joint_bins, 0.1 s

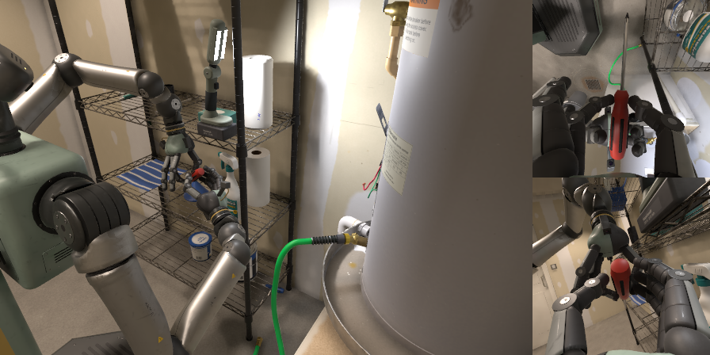R joints -7 24 9 122 -48 32 147, 466 -117 848, 35 84 41, 93 -27 -24, 35, tips 0 -27 144, 23 26 146, 0 26 146, -23 26 146. L joints 120 14 -103 99 -61 33 -4, 473 -72 824, -8 -29 -95, 99 -13 -5, 19, tips 0 19 144, 23 -77 145, 0 -17 145, -23 -78 145. Torso joints 459. Camera -194 -815 1355, 73 49 -48, 55 -83 0

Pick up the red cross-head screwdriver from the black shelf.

128 128 128 128 128 128 128 77 128 128 128 128 128 128 128 128 128 128 128 128 128 128 128 128 128 128 128 8 128 128 128 128 128 128 128 128 128 128 128 128 128
